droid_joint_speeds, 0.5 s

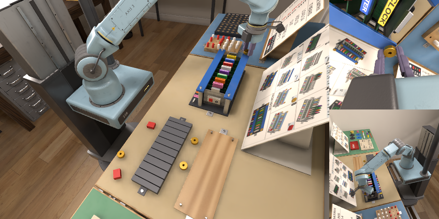R joints -46 49 -26 71 -1 76 133, 589 334 113, 0 -1 -100, -70 71 0, 24. Torso joints 460. Base. Camera 632 -383 567, -37 53 -76, 88 46 -11

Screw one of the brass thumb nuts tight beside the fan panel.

[-0.17, 0.03, -0.32, 0.08, 0.25, 0.04, 0.97, 1.00, 0.000, 0.000, 0.000, 0.000]
